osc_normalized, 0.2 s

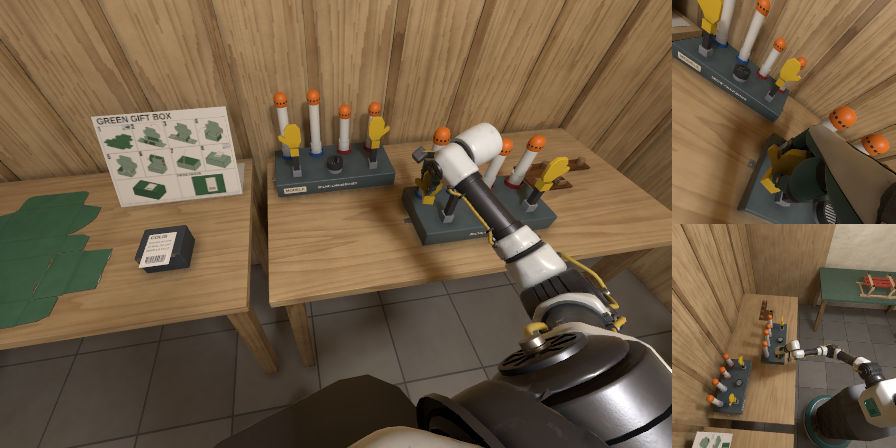R 488 -511 210, 0 -1 -100, 94 -34 0, 6, tips 16 37 124, 21 60 125, 4 56 126, -12 53 122, -28 55 110. Base. Head -25 48. Camera 65 -39 721, 60 -28 -75, -42 -91 0

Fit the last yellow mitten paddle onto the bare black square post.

[-0.048, -0.214, 0.087, 0.008, 0.000, 0.155, 1.00, 0.000, 0.000, 0.000, 0.000, 0.000, 0.000, 0.000, 0.000, 0.000, 0.000, 0.000, 0.000, 0.000, 0.000, 0.000, 0.000, 0.000, 0.000, 0.000, 0.000]
